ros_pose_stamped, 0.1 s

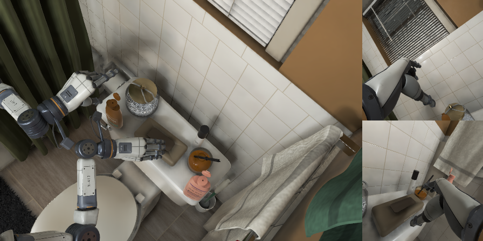R 586 -221 417, 57 -16 -81, 50 -71 50, 96, tips 16 -10 123, 22 103 125, 4 104 125, -13 104 121, -28 102 103. L 558 -66 647, 81 -6 -58, -58 1 -81, 72, tips 16 12 123, 15 -105 124, 6 -44 74, -10 -40 66, -21 -39 60. Camera 281 -468 1505, 38 19 -91, 68 -72 13
right_pose: {position: {x: 0.5856, y: -0.2211, z: 0.4172}, orientation: {x: 0.889, y: 0.335, z: 0.249, w: 0.186}}
right_gripper: {position: 0.0960}
right_thumb: {thumb_x: 0.0155, thumb_y: -0.0103, thumb_z: 0.1233}
right_index: {index_x: 0.0215, index_y: 0.1028, index_z: 0.1252}
right_middle: {middle_x: 0.0042, middle_y: 0.1036, middle_z: 0.1250}
right_ring: {ring_x: -0.0128, ring_y: 0.1043, ring_z: 0.1214}
right_little: {little_x: -0.0277, little_y: 0.1022, little_z: 0.1035}
left_pose: {position: {x: 0.5585, y: -0.0661, z: 0.6470}, orientation: {x: -0.614, y: 0.643, z: -0.340, w: 0.305}}
left_gripper: {position: 0.0719}
left_thumb: {thumb_x: 0.0157, thumb_y: 0.0123, thumb_z: 0.1230}
left_index: {index_x: 0.0154, index_y: -0.1054, index_z: 0.1238}
left_middle: {middle_x: 0.0058, middle_y: -0.0437, middle_z: 0.0743}
left_ring: {ring_x: -0.0104, ring_y: -0.0404, ring_z: 0.0659}
left_little: {little_x: -0.0213, little_y: -0.0390, little_z: 0.0598}

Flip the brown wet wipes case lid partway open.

right_pose: {position: {x: 0.6042, y: -0.2397, z: 0.4150}, orientation: {x: 0.885, y: 0.370, z: 0.183, w: 0.214}}
right_thumb: {thumb_x: 0.0154, thumb_y: -0.0110, thumb_z: 0.1233}
right_index: {index_x: 0.0215, index_y: 0.1032, index_z: 0.1253}
right_middle: {middle_x: 0.0043, middle_y: 0.1037, middle_z: 0.1250}
right_ring: {ring_x: -0.0127, ring_y: 0.1043, ring_z: 0.1213}
right_little: {little_x: -0.0276, little_y: 0.1028, little_z: 0.1028}
left_pose: {position: {x: 0.5586, y: -0.0661, z: 0.6469}, orientation: {x: -0.614, y: 0.644, z: -0.340, w: 0.304}}
left_gripper: {position: 0.0717}
left_thumb: {thumb_x: 0.0157, thumb_y: 0.0125, thumb_z: 0.1235}
left_middle: {middle_x: 0.0058, middle_y: -0.0437, middle_z: 0.0744}
left_ring: {ring_x: -0.0105, ring_y: -0.0412, ring_z: 0.0650}
left_little: {little_x: -0.0210, little_y: -0.0390, little_z: 0.0598}
